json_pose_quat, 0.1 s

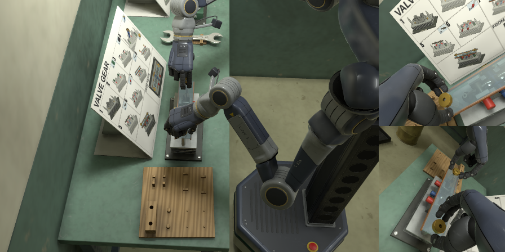R 476 -94 143, 0 0 -100, 2 100 0, 29, tips 15 24 125, 24 69 125, 6 69 125, -10 40 66, -21 39 60. L 476 104 142, 0 -1 -100, -100 -2 0, 29, tips 15 -24 125, 24 -68 125, 6 -69 126, -10 -40 66, -21 -39 60. Base. Camera 417 814 1217, 3 -56 -83, -100 -5 0
{"right": {"position": [0.476, -0.094, 0.143], "rotation": [0.001, -0.011, -1.000, 0.000], "gripper": 0.029, "thumb": [0.015, 0.024, 0.125], "index": [0.024, 0.069, 0.125], "middle": [0.006, 0.069, 0.125], "ring": [-0.010, 0.040, 0.066], "little": [-0.021, 0.039, 0.060]}, "left": {"position": [0.476, 0.104, 0.142], "rotation": [0.004, 0.713, -0.701, 0.003], "gripper": 0.029, "thumb": [0.015, -0.024, 0.125], "index": [0.024, -0.068, 0.125], "middle": [0.006, -0.069, 0.126], "ring": [-0.010, -0.040, 0.066], "little": [-0.021, -0.039, 0.060]}, "base": [0.000, 0.000, 0.000]}

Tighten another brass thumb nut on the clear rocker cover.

{"right": {"position": [0.475, -0.094, 0.143], "rotation": [0.000, 0.192, -0.981, 0.000], "gripper": 0.026, "thumb": [0.015, 0.028, 0.125], "index": [0.024, 0.067, 0.125], "middle": [0.006, 0.066, 0.125], "little": [-0.021, 0.039, 0.059]}, "left": {"position": [0.477, 0.105, 0.142], "rotation": [0.000, 0.838, -0.545, 0.000], "gripper": 0.026, "thumb": [0.015, -0.027, 0.124], "middle": [0.006, -0.068, 0.126], "ring": [-0.010, -0.040, 0.065]}}
